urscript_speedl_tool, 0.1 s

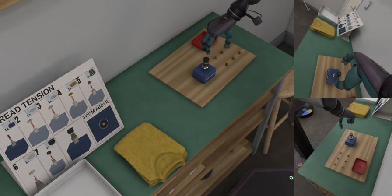R 264 993 1098, 0 100 0, -94 0 -34, 63, tips 15 8 124, 24 86 126, 6 86 125, -10 40 66, -21 39 60. Base. Camera 1186, 0 76 65, 100 0 0

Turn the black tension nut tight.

speedl(in_tool([0.077, -0.040, -0.063, 0.00, 0.00, 0.00]), a=5)
rq_move(88)
set_thumb([0.000, 0.000, 0.000])
set_index([0.000, 0.000, 0.000])
set_middle([0.000, 0.000, 0.000])
set_ring([0.000, 0.000, 0.000])
set_little([0.000, 0.000, 0.000])
set_base([0.000, 0.000, 0.00])
